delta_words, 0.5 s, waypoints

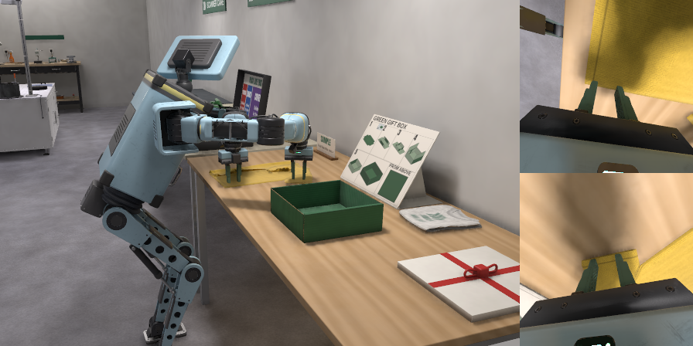R 153 572 1965, 0 100 1, -99 0 15, 32. L -112 573 1932, 0 100 0, 93 0 38, 32. Base. Camera 1404, 0 27 96, 100 1 0

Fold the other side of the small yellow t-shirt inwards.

R left 1 down 7 away 1 L down 5 near 1 tipnear 1 B500500500
